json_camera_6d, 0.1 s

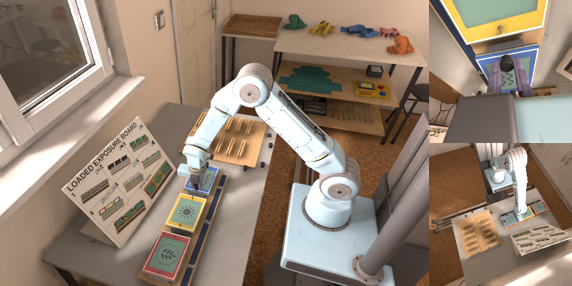R -62 168 1113, 0 76 65, -96 -18 22, 20. Base. Camera 1665, -1 -76 -65
{"arm": {"position": [-0.062, 0.168, 1.113], "rotation": [-0.283, 0.626, -0.727, -0.959, -0.182, 0.217], "gripper": 0.020}, "base": [0.000, 0.000, 0.000]}

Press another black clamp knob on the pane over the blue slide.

{"arm": {"position": [-0.062, 0.176, 1.120], "rotation": [-0.283, 0.626, -0.727, -0.959, -0.180, 0.219], "gripper": 0.000}, "base": [0.000, 0.000, 0.000]}
